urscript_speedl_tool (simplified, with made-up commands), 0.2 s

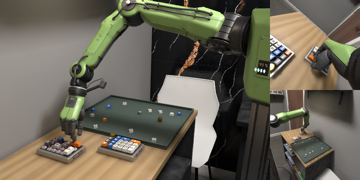R -199 444 861, 4 99 11, -32 12 -94, 10, tips 15 29 124, 16 65 126, 6 44 74, -10 40 66. Base. Camera 500, 0 31 95, 100 -1 0

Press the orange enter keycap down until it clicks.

speedl(in_tool([0.000, 0.000, 0.000, -0.01, -0.01, 0.02]), a=5)
rq_move(230)
set_thumb([0.000, 0.000, 0.000])
set_index([0.000, 0.000, 0.000])
set_middle([0.000, 0.000, 0.000])
set_ring([0.000, 0.000, 0.000])
set_base([0.000, 0.000, 0.00])
